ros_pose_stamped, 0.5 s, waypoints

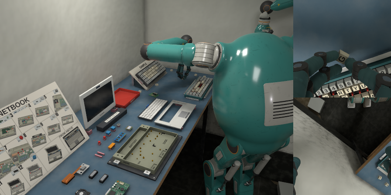R 290 -231 263, 0 0 -100, 0 100 0, 126, tips 0 -75 146, 12 74 147, -12 74 147. L 451 165 70, 0 1 -100, 41 -91 -1, 6, tips 0 13 146, 12 -13 147, -12 -7 146. Base. Camera -949 759 710, 86 -21 -46, -25 -97 -2
right_pose: {position: {x: 0.2902, y: -0.2308, z: 0.2629}, orientation: {x: 0.000, y: 1.000, z: 0.000, w: 0.000}}
right_gripper: {position: 0.1261}
right_thumb: {thumb_x: 0.0000, thumb_y: -0.0749, thumb_z: 0.1456}
right_index: {index_x: 0.0115, index_y: 0.0736, index_z: 0.1467}
right_middle: {middle_x: -0.0115, middle_y: 0.0736, middle_z: 0.1467}
left_pose: {position: {x: 0.4506, y: 0.1655, z: 0.0704}, orientation: {x: -0.978, y: -0.208, z: -0.001, w: 0.005}}
left_gripper: {position: 0.0055}
left_thumb: {thumb_x: 0.0000, thumb_y: 0.0125, thumb_z: 0.1457}
left_index: {index_x: 0.0115, index_y: -0.0130, index_z: 0.1471}
left_middle: {middle_x: -0.0115, middle_y: -0.0071, middle_z: 0.1457}
base: {forward: 0.0000, left: 0.0000, turn_left: 0.000}

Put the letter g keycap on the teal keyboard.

right_pose: {position: {x: 0.2901, y: -0.2309, z: 0.2628}, orientation: {x: 0.000, y: 1.000, z: 0.000, w: 0.000}}
left_pose: {position: {x: 0.3681, y: 0.1027, z: 0.0657}, orientation: {x: -0.997, y: 0.070, z: 0.004, w: 0.008}}
left_gripper: {position: 0.0019}
left_thumb: {thumb_x: 0.0000, thumb_y: 0.0101, thumb_z: 0.1449}
left_index: {index_x: 0.0115, index_y: -0.0098, index_z: 0.1460}
left_middle: {middle_x: -0.0115, middle_y: -0.0072, middle_z: 0.1456}
